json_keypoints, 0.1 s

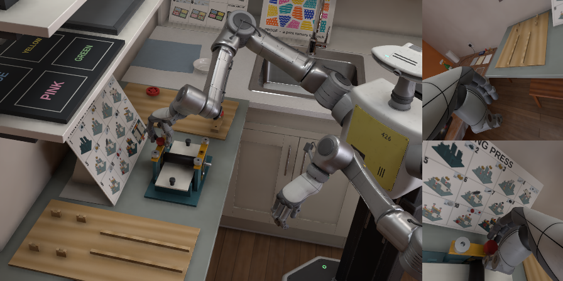R 635 -463 149, -1 0 -100, 35 -94 0, 35, tips 14 25 134, 26 76 135, 6 76 135, -11 43 71. L 525 58 183, 0 -1 -100, -100 3 0, 30, tips 15 -28 134, 25 -74 135, 7 -73 135, -11 -74 131. Base. Camera 1345 787 1235, -48 -64 -60, -83 56 6
{"right": {"points": [636.5, -462.7, 268.8, 625.4, -437.6, 148.8, 644.5, -488.8, 148.8], "thumb": [14.4, 25.2, 134.2], "index": [25.7, 75.8, 135.4], "middle": [6.5, 76.2, 135.1], "ring": [-10.6, 43.2, 71.1]}, "left": {"points": [525.4, 58.7, 303.4, 500.7, 58.4, 183.4, 550.2, 57.2, 183.4], "thumb": [14.8, -27.7, 134.1], "index": [25.4, -73.7, 135.5], "middle": [7.0, -73.3, 135.1], "ring": [-11.2, -74.0, 131.3]}, "base": [0.0, 0.0, 0.000]}

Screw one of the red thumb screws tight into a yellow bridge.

{"right": {"points": [634.8, -463.4, 268.4, 613.9, -445.1, 148.6, 654.8, -481.3, 148.3], "thumb": [13.9, 24.6, 134.2], "index": [25.7, 75.7, 135.4], "middle": [6.5, 76.8, 134.8], "ring": [-10.6, 43.2, 71.2]}, "left": {"points": [526.2, 58.4, 303.1, 501.5, 58.2, 183.1, 550.9, 57.0, 183.1], "thumb": [14.7, -27.8, 134.1], "index": [24.7, -74.4, 135.5], "middle": [7.0, -72.6, 135.2], "ring": [-11.1, -74.0, 131.2]}}
